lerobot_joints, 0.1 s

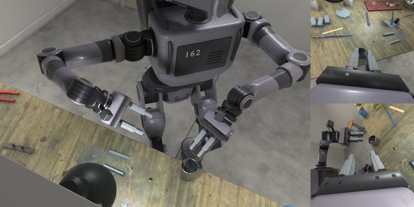R joints 84 91 -65 109 -42 66 -1, 403 -319 215, 37 77 -53, 45 -64 -62, 47. L joints 94 5 -88 81 -96 44 12, 494 -166 127, 28 -71 -65, -93 -37 0, 24. Torso joints 326. Camera 942 -482 935, -62 23 -75, 32 95 3
{"right_j1.pos": 84.5, "right_j2.pos": 91.2, "right_j3.pos": -65.1, "right_j4.pos": 109.2, "right_j5.pos": -41.9, "right_j6.pos": 66.3, "right_j7.pos": -0.9, "right_grip.pos": 50, "left_j1.pos": 93.6, "left_j2.pos": 4.6, "left_j3.pos": -87.6, "left_j4.pos": 80.7, "left_j5.pos": -95.8, "left_j6.pos": 44.3, "left_j7.pos": 11.8, "left_grip.pos": 25, "t1.pos": 325.7}

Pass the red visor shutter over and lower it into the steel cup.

{"right_j1.pos": 84.5, "right_j2.pos": 91.2, "right_j3.pos": -65.1, "right_j4.pos": 109.2, "right_j5.pos": -42.0, "right_j6.pos": 66.3, "right_j7.pos": -0.9, "right_grip.pos": 50, "left_j1.pos": 95.4, "left_j2.pos": 10.1, "left_j3.pos": -86.3, "left_j4.pos": 87.5, "left_j5.pos": -94.9, "left_j6.pos": 46.2, "left_j7.pos": 13.4, "left_grip.pos": 25, "t1.pos": 325.6}
